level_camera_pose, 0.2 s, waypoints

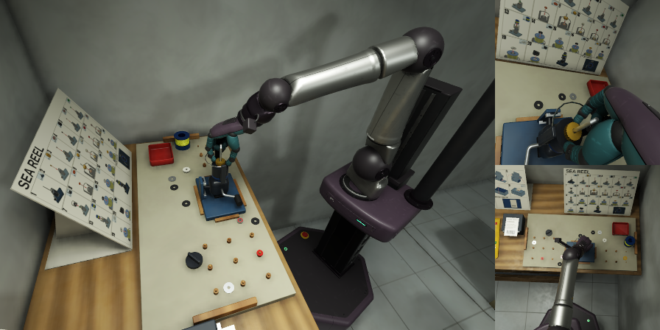R -32 456 559, -3 100 -6, -96 -1 29, 16, tips 15 25 124, 15 69 125, 6 43 73, -10 40 64, -21 39 57. Base. Camera 1484, 6 64 77, 100 -9 0
R492614390497600494404499529016t500500500i500500500m500500500r500500500l500500500 B500500500

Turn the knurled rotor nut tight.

R492614390499600493401498489016r500500502l500500501
